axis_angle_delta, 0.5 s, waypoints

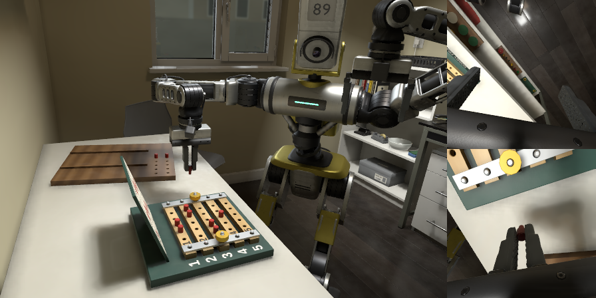R 376 -261 105, -1 -1 -100, 71 -71 0, 11. L 317 192 321, 0 0 -100, 0 100 0, 110. Base. Camera 1116 202 486, -84 -41 -35, -45 89 4

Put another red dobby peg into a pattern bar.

right position: 7.9 13.4 -0.1; rotation: 0.12 -0.12 0.98 4.6; gripper: 0.0
left position: 0.0 0.0 0.0
base: 0.0 0.0 0.0
